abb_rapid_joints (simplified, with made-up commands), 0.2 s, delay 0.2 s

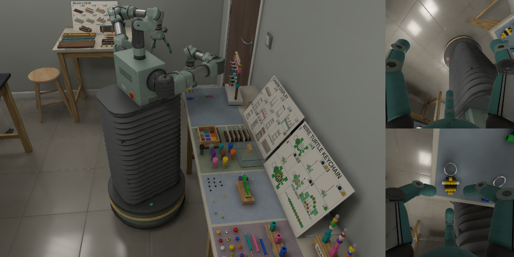R joints 92 0 -95 92 -120 102 19, 428 94 846, 0 0 -100, -75 -66 0, 51, tips 0 -33 134, 29 17 134, -29 17 134. L joints 149 64 -125 128 157 -112 -127, 327 319 1036, 0 0 -100, 76 -65 0, 142, tips 0 82 146, 71 -41 147, -71 -41 147. Torso joints 277. Base. Camera -670 -1365 1867, 49 63 -61, 80 -60 3
T_ROB_R: MoveAbsJ [91.7,-0.1,-95.4,92.2,-120.2,101.8,19.0], v10, fine, tool0;
T_ROB_R: g_MoveTo 50.7;
T_ROB_R: Set_thumb [0.0,-33.5,134.0];
T_ROB_R: Set_index [28.7,17.1,134.4];
T_ROB_R: Set_middle [-28.8,16.5,134.0];
T_ROB_L: MoveAbsJ [148.6,64.0,-124.6,127.7,156.9,-112.4,-126.7], v10, fine, tool0;
T_ROB_L: g_MoveTo 142.1;
T_ROB_L: Set_thumb [0.0,82.0,146.4];
T_ROB_L: Set_index [70.7,-40.6,146.5];
T_ROB_L: Set_middle [-70.7,-41.2,146.8];
Set_torso [277.3];
Set_base [0.0,0.0,0.0];

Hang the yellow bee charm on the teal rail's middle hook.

T_ROB_R: MoveAbsJ [89.5,0.2,-96.7,92.5,-121.7,100.1,20.0], v80, fine, tool0;
T_ROB_R: Set_thumb [0.0,-33.6,134.1];
T_ROB_R: Set_index [28.6,17.2,134.5];
T_ROB_R: Set_middle [-29.0,16.6,134.1];
T_ROB_L: MoveAbsJ [148.5,63.9,-124.6,127.7,156.9,-112.4,-126.7], v10, fine, tool0;
T_ROB_L: Set_thumb [0.0,82.2,146.3];
T_ROB_L: Set_index [70.8,-40.7,147.1];
T_ROB_L: Set_middle [-70.8,-41.1,147.0];
